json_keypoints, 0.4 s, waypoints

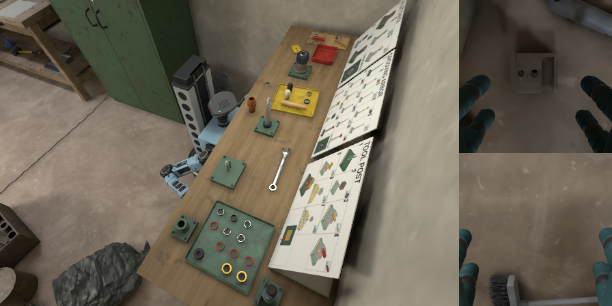R 122 -480 318, 0 0 -100, 0 100 0, 112, tips 19 -66 131, 19 66 131, -19 66 131, -19 -66 131. L 357 601 107, 18 9 -98, 43 -90 0, 81, tips 19 49 131, 19 -49 131, -19 -49 131, -19 49 131. Base. Camera 667 -801 1741, -34 45 -83, 86 49 -9
{"right": {"points": [121.7, -480.4, 437.7, 121.5, -546.1, 317.6, 121.5, -414.4, 317.7], "thumb": [18.6, -66.0, 131.1], "index": [18.6, 65.9, 131.1], "middle": [-18.6, 65.9, 131.1], "ring": [-18.6, -65.9, 131.1]}, "left": {"points": [335.4, 590.6, 224.9, 379.0, 555.7, 107.2, 335.1, 647.0, 107.5], "thumb": [18.6, 48.8, 131.4], "index": [18.6, -48.6, 131.0], "middle": [-18.6, -48.8, 131.1], "ring": [-18.6, 48.6, 130.9]}, "base": [0.0, 0.0, 0.000]}

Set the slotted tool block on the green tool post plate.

{"right": {"points": [121.7, -480.3, 437.7, 121.6, -546.1, 317.7, 121.6, -414.4, 317.7], "thumb": [18.6, -65.8, 131.2], "index": [18.6, 65.7, 131.2], "middle": [-18.6, 65.7, 131.2], "ring": [-18.6, -65.7, 131.2]}, "left": {"points": [349.3, 599.6, 146.7, 394.2, 565.2, 29.4, 349.1, 655.9, 29.3], "thumb": [18.6, 49.0, 131.4], "index": [18.6, -49.0, 131.0], "middle": [-18.6, -49.1, 131.1], "ring": [-18.6, 49.0, 130.9]}, "base": [0.0, -0.2, 0.000]}
